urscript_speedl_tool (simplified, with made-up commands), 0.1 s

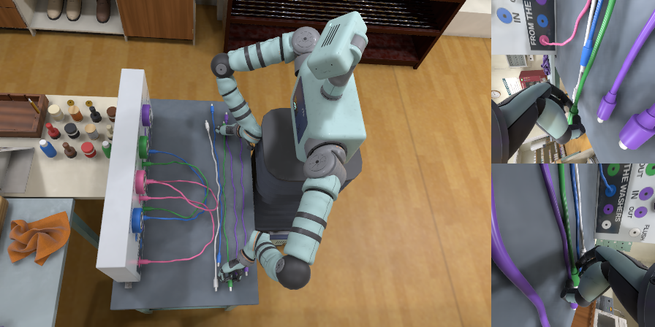R 80 1380 826, -6 75 65, -100 0 -9, 8, tips 14 25 90, 14 55 91, 5 37 62. L 112 1353 164, 6 75 -65, 100 0 9, 5, tips 14 -26 90, 15 -50 92, 6 -38 53. Base. Camera 1382, 11 90 43, 99 -12 0

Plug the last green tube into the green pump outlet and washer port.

right: speedl(in_tool([0.000, 0.000, 0.000, 0.00, 0.00, 0.00]), a=5)
right: rq_move(237)
right: set_thumb([0.000, 0.000, 0.000])
right: set_index([0.000, 0.000, 0.000])
right: set_middle([0.000, 0.000, 0.000])
left: speedl(in_tool([0.000, 0.000, 0.000, 0.00, 0.00, 0.00]), a=5)
left: rq_move(255)
left: set_thumb([0.000, 0.000, 0.000])
left: set_index([0.000, 0.000, 0.000])
left: set_middle([0.000, 0.000, 0.000])
set_base([0.000, 0.000, 0.00])
